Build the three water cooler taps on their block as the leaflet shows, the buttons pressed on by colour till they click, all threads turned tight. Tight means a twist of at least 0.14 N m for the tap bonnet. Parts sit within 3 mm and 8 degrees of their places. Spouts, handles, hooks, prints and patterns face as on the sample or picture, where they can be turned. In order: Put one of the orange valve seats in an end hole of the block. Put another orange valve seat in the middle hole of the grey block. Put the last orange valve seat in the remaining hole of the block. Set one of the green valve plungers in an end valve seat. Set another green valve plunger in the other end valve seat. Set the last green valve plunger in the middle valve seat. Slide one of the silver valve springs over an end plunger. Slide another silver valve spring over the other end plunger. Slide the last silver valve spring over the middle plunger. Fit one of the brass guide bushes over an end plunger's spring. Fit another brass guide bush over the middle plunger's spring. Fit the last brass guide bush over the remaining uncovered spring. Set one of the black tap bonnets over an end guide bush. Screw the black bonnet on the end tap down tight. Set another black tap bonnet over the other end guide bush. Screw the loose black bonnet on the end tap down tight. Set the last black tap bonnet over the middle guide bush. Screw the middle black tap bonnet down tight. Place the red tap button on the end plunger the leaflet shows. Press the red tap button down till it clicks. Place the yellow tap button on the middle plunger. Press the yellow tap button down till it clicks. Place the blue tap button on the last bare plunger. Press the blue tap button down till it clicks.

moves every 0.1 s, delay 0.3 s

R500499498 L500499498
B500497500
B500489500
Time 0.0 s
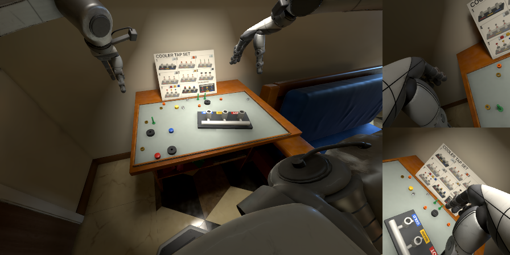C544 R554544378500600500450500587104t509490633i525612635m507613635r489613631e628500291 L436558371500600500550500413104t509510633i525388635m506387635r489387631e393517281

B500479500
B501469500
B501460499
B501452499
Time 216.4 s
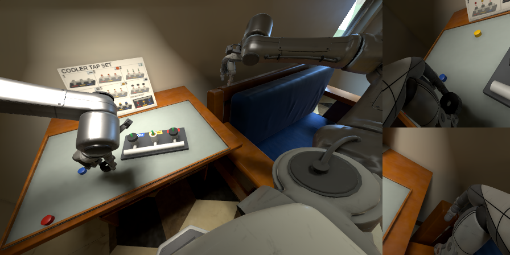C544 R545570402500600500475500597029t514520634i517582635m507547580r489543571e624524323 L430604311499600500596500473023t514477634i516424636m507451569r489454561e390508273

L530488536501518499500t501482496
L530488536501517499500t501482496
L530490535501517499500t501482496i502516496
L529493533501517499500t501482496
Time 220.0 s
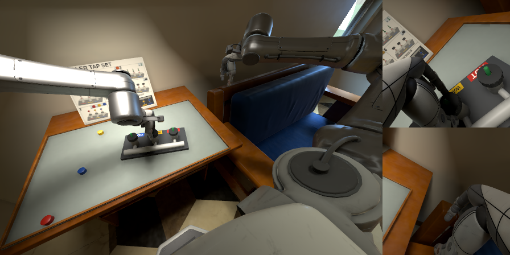C544 R545570402500600500475500597029t514520634i517582635m507547580r489543571e624524323 L461605348500600500513500401026t514479634i516423635m507451568r489454561e397514282

L500499498500450501500t500502500
L500499498500450501500t500499500i500498500m500501505r500502504
L499499498500450501500t500498500m500502508r501502507
L499499497500450501500m500502508r501502507
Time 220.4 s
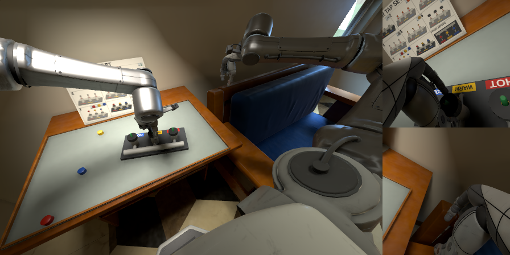C544 R545570402500600500475500597029t514520634i517582635m507547580r489543571e624524323 L460604348501600500570500429031t513483634i516420635m507451568r489454561e409514290

L500499497500450501500m500500506r500501505e528520515
L500500498499450500500m500499504r500501503e526517512
L500500498499450500500t500496500i500504500m500499504r500500503e523515509
L500500498500451500500t501495500i500505500e519513507
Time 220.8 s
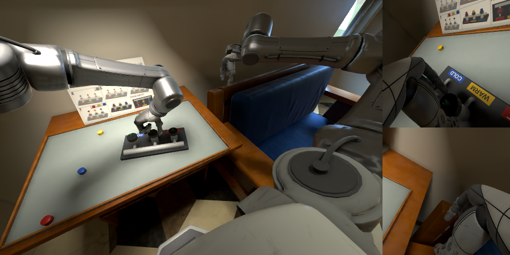C544 R545570402500600500475500597029t514520634i517582635m507547580r489543571e624524323 L460604348500600500600500496029t513481634i516418635m507454576r490456568e422520297

L500499498500463501500t501495500i500505500r500500501
L500499499500482500500t500501500i500505500
L499499498500507500500t500500499i500501500
L499499498500531500500t501493499i501507499m500500499r500500499
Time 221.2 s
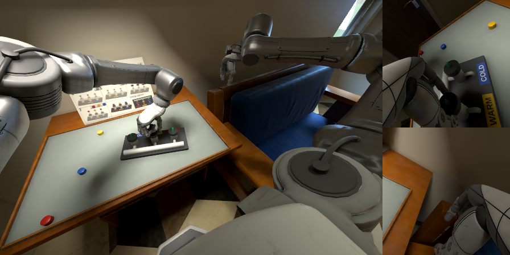C544 R545571402500600500475500597029t514520634i517582635m507547580r489543571e624524323 L460605347500600500577500564025t514478634i516422635m507453580r489456572e431525301

L499499499500545500500t501486498i502513497m500500496r500500497
L500499499500549500500t501482497i502517496
L499499499501550500500t501482496m500500496r500500497e489474489
L499499499500550500500t501482496i502517496m500500497r500500497
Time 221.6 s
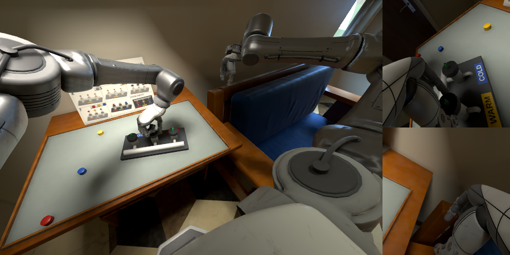C544 R545570402500600500475500597029t514520634i517582635m507547580r489543571e624524323 L460605348500600500589500546023t514478634i516424635m507453580r489457571e432524301

L499499499500549500500t501482496m500500497r500500497e474487488
L499499499500548499500t501481496m500500497r500500497
L499499499500548499500t502481496m500500497r500499497
L499499499501549500500t502481496m500500497r500499497
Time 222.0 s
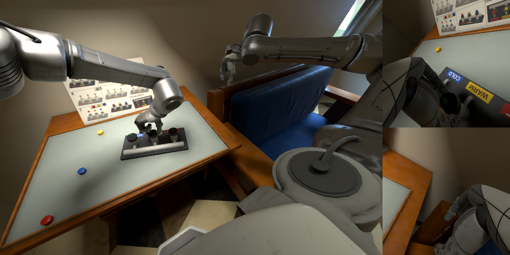C544 R545570402500600500475500597029t514520634i517582635m507547580r489543571e624524323 L460605348499600500596500472022t514477634i517425635m507453575r489456567e427513296

L499499499501549499500t501490498i501508498m500500499r500500499
L499499499500549499500t500499500i500499500m500500502r500501502e459502479
L499499499500538499500t500501500
L498499499501518499500
